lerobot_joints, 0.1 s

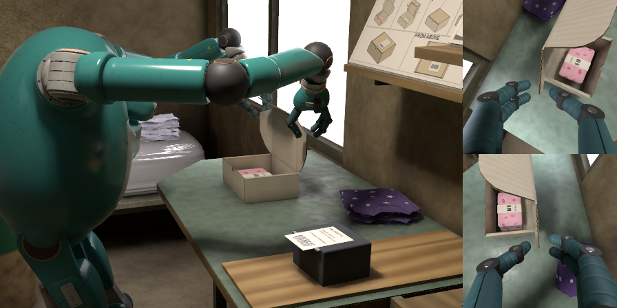R joints 91 44 -65 70 -73 72 -146, 586 -46 203, 5 49 -87, 99 11 12, 28, tips 0 -23 146, 12 22 147, -12 22 147. L joints 50 64 -18 109 -101 85 -105, 511 249 202, 35 -34 -87, -83 -54 -12, 28, tips 0 23 145, 12 -22 146, -12 -22 146. Torso joints 474. Base. Camera 216 -1517 571, 11 96 -27, 99 -12 0
{"right_j1.pos": 91.1, "right_j2.pos": 44.1, "right_j3.pos": -64.9, "right_j4.pos": 69.9, "right_j5.pos": -73.4, "right_j6.pos": 72.3, "right_j7.pos": -145.9, "right_grip.pos": 22, "right_thumb_x.pos": 0.0, "right_thumb_y.pos": -23.0, "right_thumb_z.pos": 145.8, "right_index_x.pos": 11.5, "right_index_y.pos": 21.8, "right_index_z.pos": 146.7, "right_middle_x.pos": -11.5, "right_middle_y.pos": 21.9, "right_middle_z.pos": 146.5, "left_j1.pos": 49.9, "left_j2.pos": 63.7, "left_j3.pos": -18.1, "left_j4.pos": 109.2, "left_j5.pos": -101.0, "left_j6.pos": 85.4, "left_j7.pos": -104.9, "left_grip.pos": 22, "left_thumb_x.pos": 0.0, "left_thumb_y.pos": 23.3, "left_thumb_z.pos": 145.0, "left_index_x.pos": 11.5, "left_index_y.pos": -22.3, "left_index_z.pos": 146.2, "left_middle_x.pos": -11.5, "left_middle_y.pos": -22.0, "left_middle_z.pos": 146.5, "t1.pos": 473.6, "forward.pos": 0.0, "left.pos": 0.0, "turn_left.pos": 0.0}

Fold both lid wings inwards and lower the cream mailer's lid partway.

{"right_j1.pos": 91.1, "right_j2.pos": 42.5, "right_j3.pos": -65.4, "right_j4.pos": 69.9, "right_j5.pos": -74.4, "right_j6.pos": 71.1, "right_j7.pos": -144.6, "right_grip.pos": 22, "right_thumb_x.pos": 0.0, "right_thumb_y.pos": -23.1, "right_thumb_z.pos": 145.7, "right_index_x.pos": 11.5, "right_index_y.pos": 22.0, "right_index_z.pos": 146.6, "right_middle_x.pos": -11.5, "right_middle_y.pos": 21.6, "right_middle_z.pos": 146.4, "left_j1.pos": 51.5, "left_j2.pos": 61.7, "left_j3.pos": -20.2, "left_j4.pos": 108.1, "left_j5.pos": -102.8, "left_j6.pos": 85.1, "left_j7.pos": -104.3, "left_grip.pos": 23, "left_thumb_x.pos": 0.0, "left_thumb_y.pos": 24.1, "left_thumb_z.pos": 145.2, "left_index_x.pos": 11.5, "left_index_y.pos": -22.8, "left_index_z.pos": 146.3, "left_middle_x.pos": -11.5, "left_middle_y.pos": -22.4, "left_middle_z.pos": 146.6, "t1.pos": 473.6, "forward.pos": -0.1, "left.pos": 0.1, "turn_left.pos": 0.0}
